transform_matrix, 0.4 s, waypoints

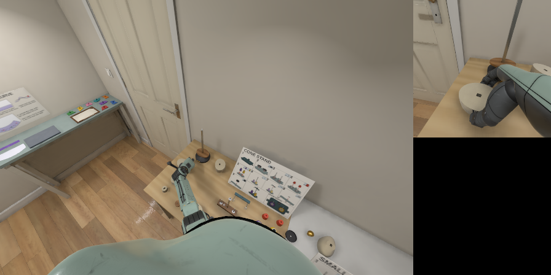R 529 469 29, 13 50 -86, 97 -25 0, 76, tips 20 11 149, 31 107 150, 8 106 150, -13 49 74. Base. Head 28 48. Camera 100 38 991, 59 32 -74, 47 -88 0
matrix: 0.214 0.968 0.129 0.529 0.831 -0.250 0.496 0.469 0.513 0.001 -0.858 0.029; gripper: 0.076; thumb: 0.020 0.011 0.149; index: 0.031 0.107 0.150; middle: 0.008 0.106 0.150; ring: -0.013 0.049 0.074
base: 0.000 0.000 0.000
head: 0.492 0.834

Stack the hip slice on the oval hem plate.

matrix: 0.214 0.968 0.130 0.529 0.831 -0.250 0.497 0.469 0.514 0.001 -0.858 0.068; gripper: 0.058; thumb: 0.020 0.022 0.148; index: 0.031 0.099 0.150; middle: 0.008 0.100 0.149; ring: -0.013 0.050 0.070
